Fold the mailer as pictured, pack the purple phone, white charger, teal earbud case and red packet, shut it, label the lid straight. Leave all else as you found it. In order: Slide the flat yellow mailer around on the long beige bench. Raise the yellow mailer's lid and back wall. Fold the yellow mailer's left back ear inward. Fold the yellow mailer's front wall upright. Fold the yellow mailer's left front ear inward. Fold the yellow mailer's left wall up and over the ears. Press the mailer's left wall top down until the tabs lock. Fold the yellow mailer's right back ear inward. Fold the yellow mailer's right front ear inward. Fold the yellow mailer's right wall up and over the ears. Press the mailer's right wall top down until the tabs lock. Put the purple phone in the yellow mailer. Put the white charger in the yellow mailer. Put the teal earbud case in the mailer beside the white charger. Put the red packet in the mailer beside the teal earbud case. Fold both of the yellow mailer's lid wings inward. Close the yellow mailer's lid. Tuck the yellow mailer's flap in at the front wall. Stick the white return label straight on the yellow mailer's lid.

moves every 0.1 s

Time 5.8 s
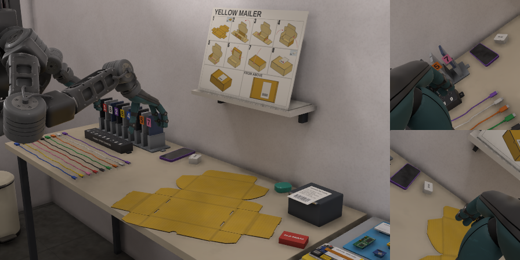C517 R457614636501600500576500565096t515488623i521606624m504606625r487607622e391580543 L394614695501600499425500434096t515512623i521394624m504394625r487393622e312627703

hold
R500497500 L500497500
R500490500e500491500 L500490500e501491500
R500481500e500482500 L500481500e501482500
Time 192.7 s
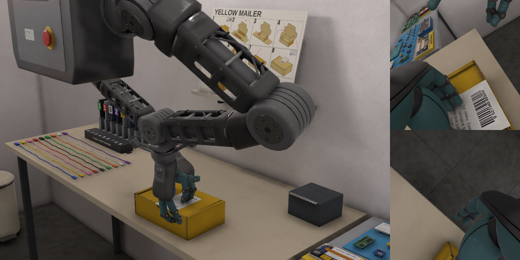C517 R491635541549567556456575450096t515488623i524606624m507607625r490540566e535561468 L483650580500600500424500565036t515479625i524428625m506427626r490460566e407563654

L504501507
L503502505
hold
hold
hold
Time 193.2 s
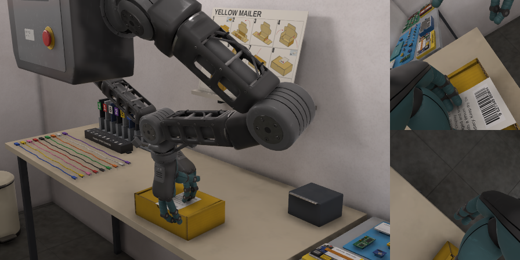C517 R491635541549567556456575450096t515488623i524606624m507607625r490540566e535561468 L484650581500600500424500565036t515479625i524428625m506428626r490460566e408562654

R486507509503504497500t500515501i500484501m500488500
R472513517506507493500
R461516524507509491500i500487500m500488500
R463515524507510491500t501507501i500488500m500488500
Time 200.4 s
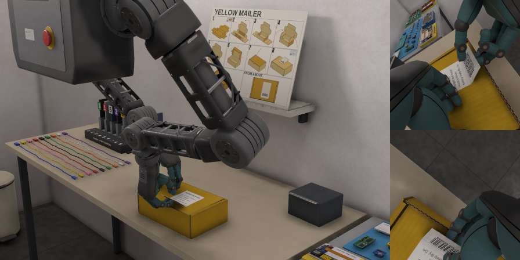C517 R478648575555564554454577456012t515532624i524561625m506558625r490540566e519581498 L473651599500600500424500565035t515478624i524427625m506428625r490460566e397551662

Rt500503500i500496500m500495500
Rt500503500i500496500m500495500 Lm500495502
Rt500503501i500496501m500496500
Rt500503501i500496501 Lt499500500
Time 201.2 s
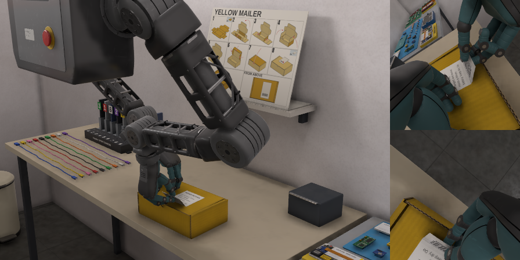C517 R478648575554566553453575454000t515538625i524551626m507551626r490540566e520581499 L473651599500600500424500565035t515478624i524427625m507428625r490460566e397551662

R504492503495500505500t502519493i498492496m499490495
R503492503495500505500t502519492i498491496m499490495r500500497
R503492503496500505500r500500497 Lt499502501m500494503
R503493503496500504500
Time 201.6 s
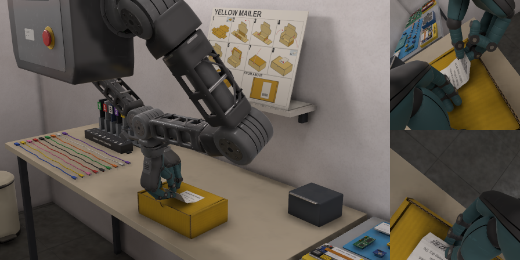C517 R479645576549573548447569450000t515540624i523550625m508550625r490540562e521580500 L473651599500600500424500565035t515478624i524427625m507428625r490460566e397551662

R504493503496500503500i498492497r500500497
R504494503496500503500r500501497
R504494503497500504500 Lm500493502
R503496502497500503500t502518493r500501497 Lt499503500
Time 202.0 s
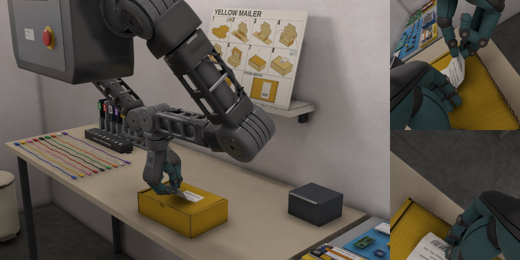C517 R480643577545577545445564446000t515540624i524550625m508550625r490541559e523579501 L473651599500600500424500565035t515478625i524427625m506429625r490460566e397551662

hold
Lm500492502
Rr500501499
hold
R501500500 Lt500504500
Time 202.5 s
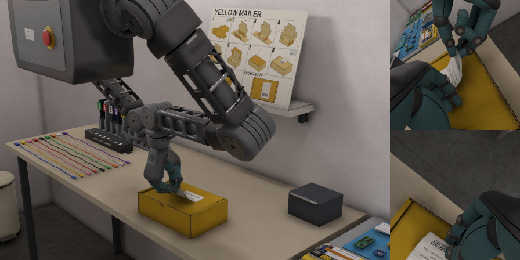C517 R480642577544579543443562445000t516540624i524550625m508550625r490542556e523578502 L473651599500600500424500565035t515478624i524427625m506428625r490460566e397551662

R502496501
R503493502
R503490502
R502490501
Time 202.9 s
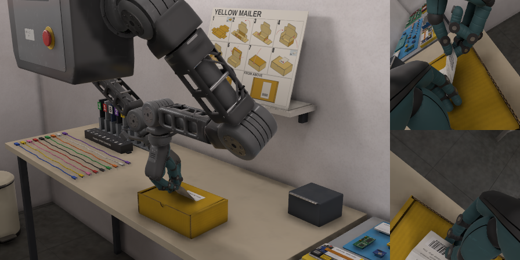C517 R481639578544579543444562445000t516540624i524550625m508550625r490543556e524578502 L473651599500600500424500565037t515479624i524427625m506428625r490460566e397551662

R502489502
R502490502501500499500 Lm501492503
R502489502502500498500m497490495r500501500
R502488502504500496500
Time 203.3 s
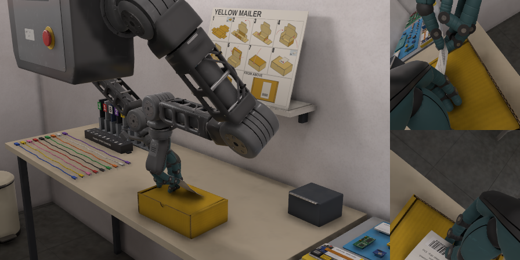C517 R482635579545578544444563446000t515540624i524550625m507550625r490543556e525577503 L473651599500600500424500565037t515480624i524427625m506428625r490460566e397551662

R502487502504500495500 Lt500501501
R502488501505500495500 Lm500491503
R501491501507500493500 L499505500
R501495500510500490500
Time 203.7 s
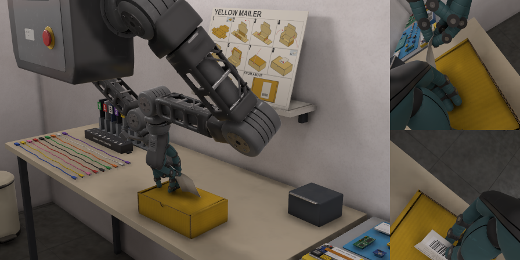C517 R483630580551570550449571451000t515540624i524551625m504549625r490543556e526576503 L473651599500600500424500565037t515479625i524427625m507428625r490460566e397551662

R500498499512500488500
R500499499513500488500 Lt500501500
R500500499509500491500
hold
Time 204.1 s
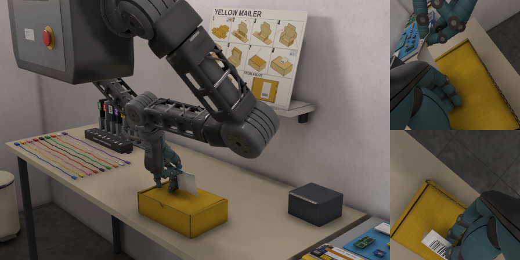C517 R484629580560553559462585463000t515540624i524551625m504549625r490543556e525577502 L473651599500600500424500565037t515479625i524427625m506428625r490460566e397551662

hold
hold
L498500501
L496495503
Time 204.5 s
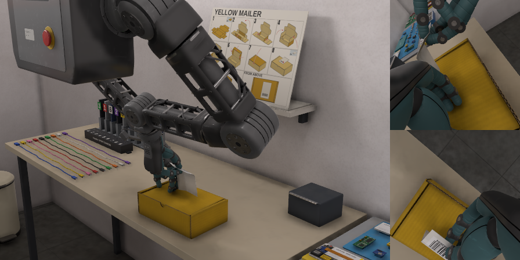C517 R484629580561553560462585463000t515540624i524551625m504549625r490543556e525577502 L473651599500600500424500565038t515480625i524427625m506427626r490460566e397551663

L494491507t500499500
L493487513m500501500
L494485518m500507498
L499484521m500507498
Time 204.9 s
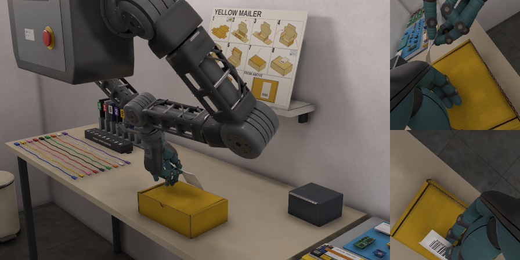C517 R484629580561553560462585463000t515540624i524551625m504549625r490543556e525577502 L470646604500600500424500565039t515479625i524427625m507423627r490460566e394546665

L505484524500499500500m500505498
L509484524
L507490517
Rt501518493i497491496
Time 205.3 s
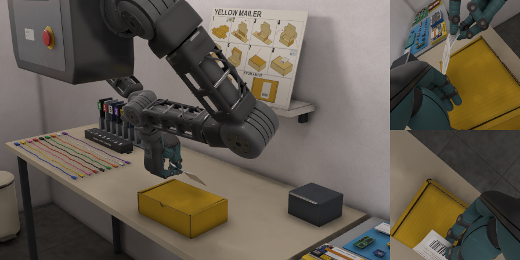C517 R484629580561553560462585463000t515540624i524551625m504549625r490543556e525577502 L473640613500600500423500564036t515479625i524427625m507428625r490460566e395537668

hold
L500500499
hold
R500506500502500498500 L509501493
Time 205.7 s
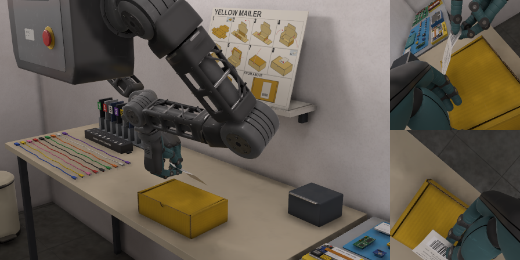C517 R484629580561553560462585463000t514540624i523551625m504549625r490543556e525577502 L473640613499600500423500564036t515479625i524427625m507428625r490460566e395537668

R500516498506500495500 L522503480
R500524496506499494500 L534504469
R499526494 L538504465e536523488
R496523495498499502500 L538504466
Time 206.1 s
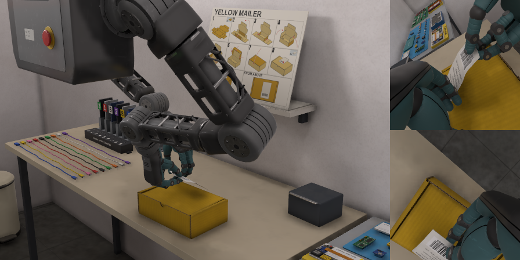C517 R484636579563545563468589468000t514540624i522551625m504549625r490543556e523579500 L484641602499600500423499564036t515479625i524428625m507428625r490460566e405545665

R495519495493500508500 L536505468
R495516495488500512500 L529508474
R496514495486500513500 L518512484
R497510498489500511500 L507512494
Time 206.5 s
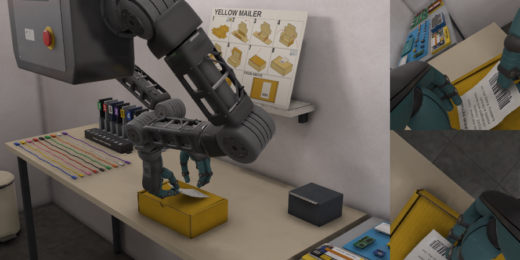C517 R482644577556561556457579457000t514540624i522551625m504549625r490543556e523579500 L495644592499600500423499564036t515479625i524428625m507428625r490460566e417552659

R498505499
R500502500498500502500
L500500500
Rt501518493m501490494
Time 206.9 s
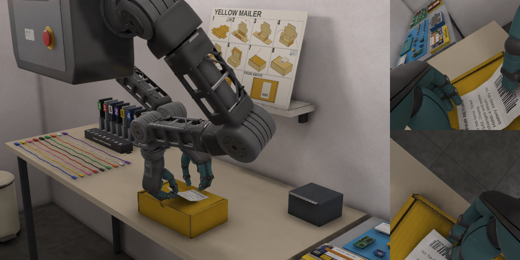C517 R481646576553567552452574453000t514540624i522551625m504549625r490543556e523579501 L496646591500600500423500564036t515479625i524428625m507428625r490460566e417553658

R500499500501500499500 L500498500
R501495501505500496500 L500489500
R502492502509500492500 L500480500
R503490503511500490500 L500482500
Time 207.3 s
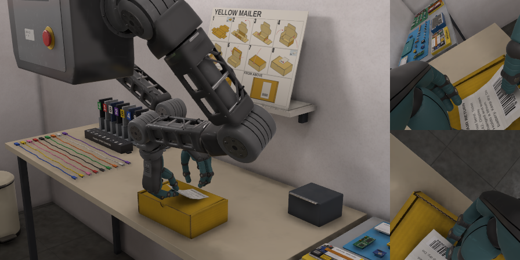C517 R482644577556561556457579458000t514540624i522551625m504549625r490543556e523579500 L496642591500600500423500564036t515479625i524428625m507428625r490460566e417552659

R503489504511500489500
R504486504511500489500
R504485504511499489500
R504490503508497493500
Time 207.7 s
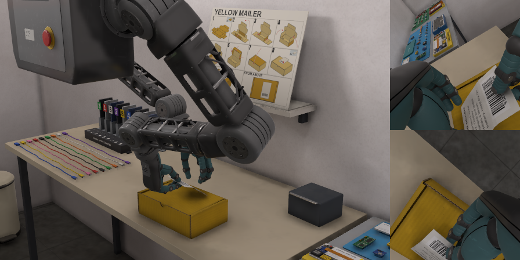C517 R483638579564543564470591470000t514540624i522551625m504549625r490543556e523579500 L495640591500600500423500564036t515479625i524428625m507428625r490460566e416551660

R503496502503495497500
R502500502500494499500
R501501501499494500500
R499507499496496504500t500518493m501491494
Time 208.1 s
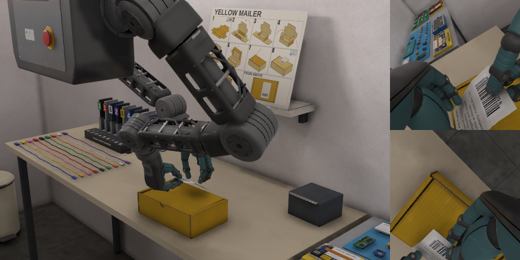C517 R484637580560539570474592471000t514540624i522551625m504549625r490543556e524578499 L496640591500600500423500564036t515479625i524428625m507428625r490460566e416551660

R498512496491499508500 L500501500
R497514496488500510500m500492495 L500506500
R496512496487500510500m498494497 L500511501
R497511497488500510500 L500515500
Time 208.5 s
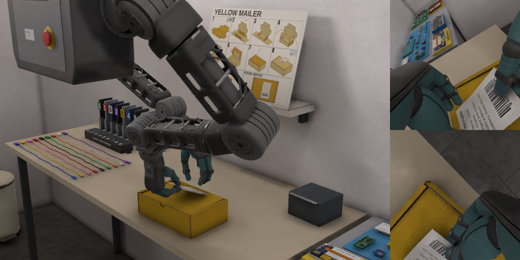C517 R483642578553555564464583458000t515540624i523550625m508549625r490543556e525577500 L495642591499600500423499564036t515479625i524428625m507428625r490460566e417552659

R497510497488500510500 L500514500
R498507498492500507500t499517493m498492495 L500509500
hold
hold
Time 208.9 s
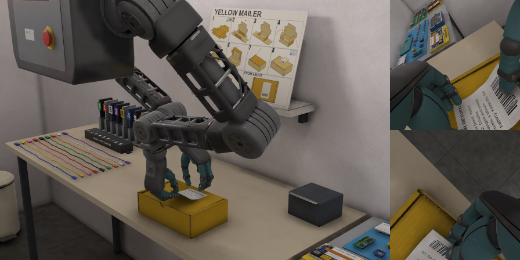C517 R481645577547567557456574449000t514540624i522551625m507550625r490543556e525577501 L496646591500600500423500564036t515479625i524428625m507428625r490460566e417553658

L500500500
hold
L500502500
R500500500500502500500 L500506500
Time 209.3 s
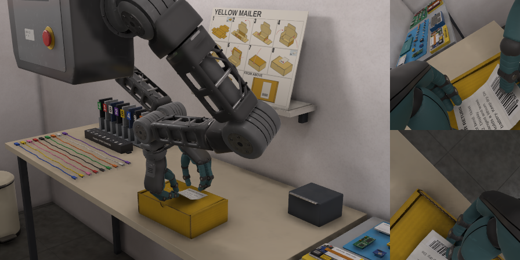C517 R481645577547567557456574449000t514540624i522551625m506550625r490543556e525577501 L496646591500600500423500564036t515479625i524428625m507428625r490460566e417554658

L500511500
L500514500
L500513500
hold
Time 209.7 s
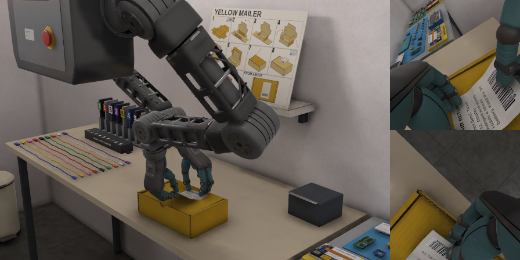C517 R481645577548567556456574450000t514540624i522550625m506550625r490543556e525577501 L496650591500600500423500564037t516480625i524428625m507428625r490460566e418555656

hold
hold
R501499500t500509497i499496498m499495498
R501498501t501500500i500499500m500499500
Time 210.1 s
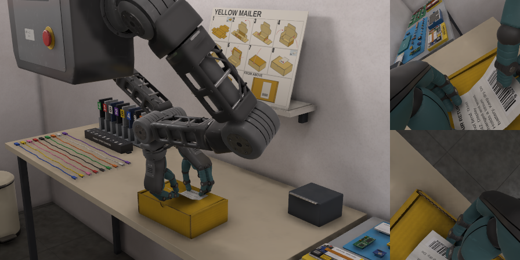C517 R481645577548567556456574450000t514540624i522551625m506550625r490543556e525577501 L496650591500600500423499564037t516480625i524428625m507428625r490460566e418555656

R502497501t500498500i500502500m500502500 Lt499498499m499499501
R502497501t500496500i500504500m500504500
R502497501t500490500i501512500m500513501r500499502 Lt498498499m499498501
R502498501t500490500i500514500m500516500r500499505 Lt500496499m500500501
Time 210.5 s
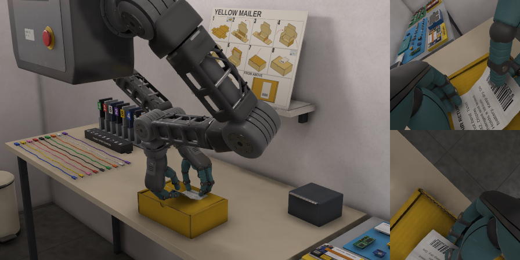C517 R482644578548567556456574450006t514535624i523556625m506555625r490543557e526577501 L496650591500600500423500564037t515480624i523428625m506428625r490460566e418555656

R502498501t501494500i501509500m500516499r500499505 Lt500492499i500502500m500502500r500500498
R502498500m500511499r500499505 Lt501488498i500504499m500504499r500500497
R498498498r500499504 Lr500500497
R496498496m500497500r500498504 Lt500495500i500503500m500502500r500500497
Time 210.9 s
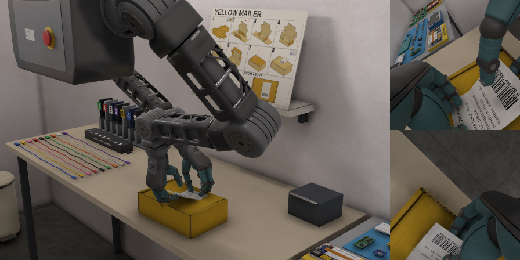C517 R483644578549567556456574450025t515528624i524565625m506572624r490541563e526576501 L496651591500600500423500564025t516470622i524429624m506432624r490460563e418556656

R493499494m500494501 Lt500501501m500499501r500500497
R492499494 Lt499504501i499501501r500500497
Lt499506501i499500501m500497501r500499498
R494499496m500499500 Lt499506501i500499501
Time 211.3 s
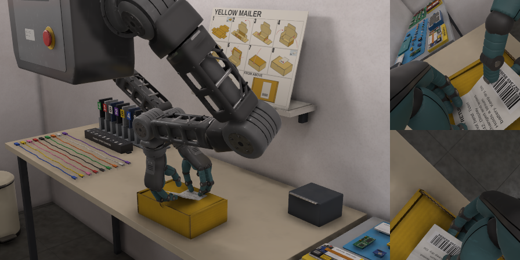C517 R482643577549566557456575450022t515528624i524566626m506566625r490540566e526577501 L496650591500600499424501564025t516471623i524431625m506432624r490459560e418556656

Li500498500r500499501
Lt499504501r500500503
Lm500498501
Lt499505501i500498501r500501503
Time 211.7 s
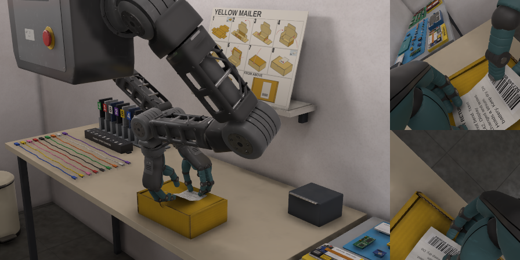C517 R481643576548567556456574450022t515528624i524565625m506566625r490540566e525577501 L496650591500600500423500564027t516473623i524430625m506430624r490459562e418556656

R500500500 L499505503501502500500
L499505503500503500500
L499505503500504501500r500500501
L499505503501504501500
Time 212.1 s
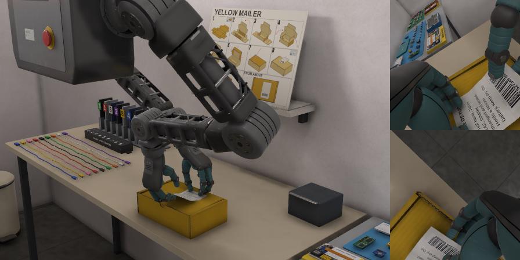C517 R481643576548567556456574450022t515528624i524565625m506566625r490540566e525577501 L496650591500600499426501567028t517473623i524430625m506430625r490460564e420554657

L499505503501504501500
L499505503501503500500r500500501
hold
hold
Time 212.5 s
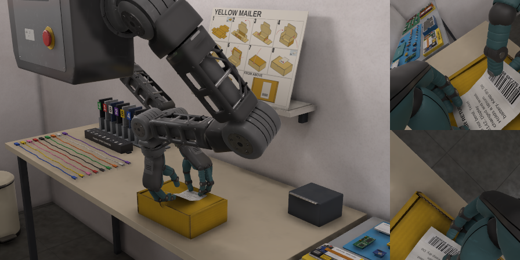C517 R481643576548567556456574450022t515528624i524565625m506566625r490540566e525577501 L496650591500600499429501570029t517474624i524430625m506430625r490460565e422552657

R502501501
R504501501
R505500502
R505499502
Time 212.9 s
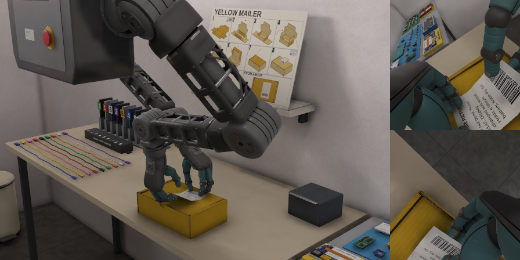C517 R482643576548567556456574450022t515528624i524565625m506566625r490540566e526576500 L496650591500600500429501570029t517474624i524430625m506430625r490460565e422552657

R505499503
R504500503
R502500502
hold
